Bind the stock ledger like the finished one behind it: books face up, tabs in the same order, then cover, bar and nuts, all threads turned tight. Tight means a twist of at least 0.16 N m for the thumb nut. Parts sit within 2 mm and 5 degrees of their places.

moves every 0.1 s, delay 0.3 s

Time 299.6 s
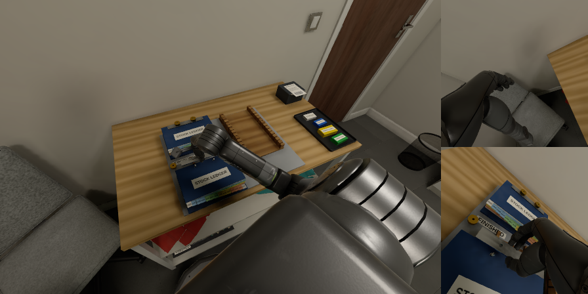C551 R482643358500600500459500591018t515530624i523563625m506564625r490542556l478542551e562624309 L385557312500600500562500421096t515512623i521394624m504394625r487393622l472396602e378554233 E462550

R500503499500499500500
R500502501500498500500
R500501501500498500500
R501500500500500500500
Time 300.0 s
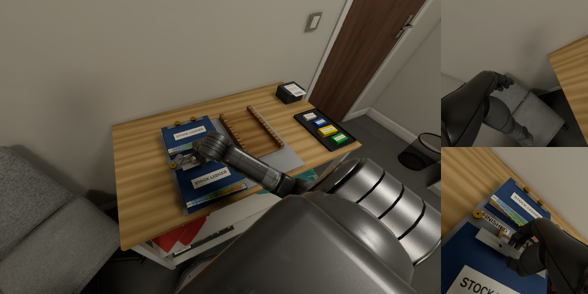C550 R483646356500600501458499591018t515530624i523563625m506564625r490542556l478542551e563624307 L385557312500600500562500421096t515512623i521394624m504394625r487393622l472396602e378554233 E462550

R501500498500502500500
R501500497500503500500
R501500496
R500499498
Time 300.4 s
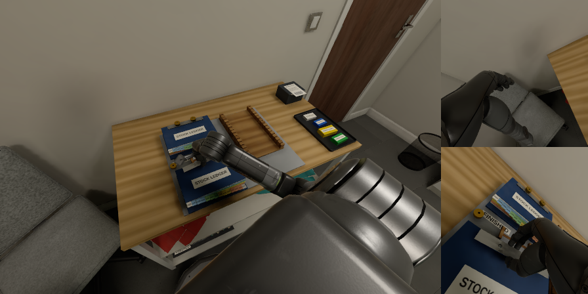C551 R483646356500600501456499590018t515530624i523563625m506563625r490542556l478542551e564624307 L385557312500600500562500421096t515512623i521394624m504394625r487393622l472396602e378554233 E462550

R500499500500499500500
R500499501500498500500
R500500501
R500501500
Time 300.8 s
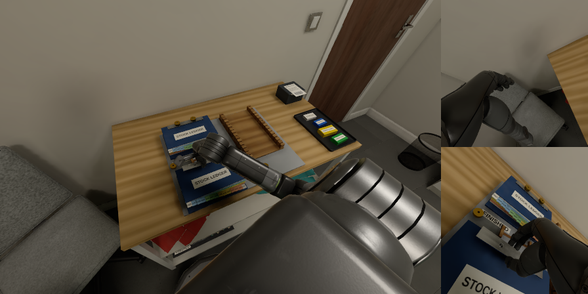C551 R483647356500600501458499591018t515530624i523563626m506564625r490542556l478542551e563625306 L385557312500600500562500421096t515512623i521394624m504394625r487393622l472396602e378554233 E462550

R501501499
R501501499t500522492r500501500
hold
hold
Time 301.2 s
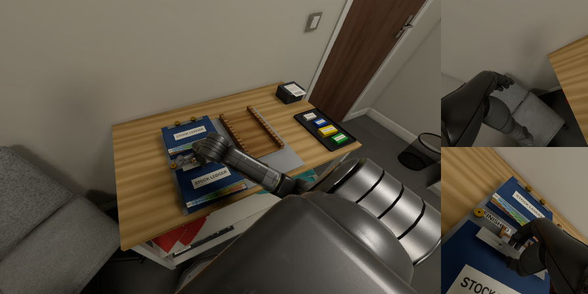C550 R483647356500600501457500590018t515530624i523563626m506563625r490542556l478542551e563624307 L385557312500600500562500421096t515512623i521394624m504394625r487393622l472396602e378554233 E462550

R500495499
R500491500
R499488503500501500500
R498488505500502500500
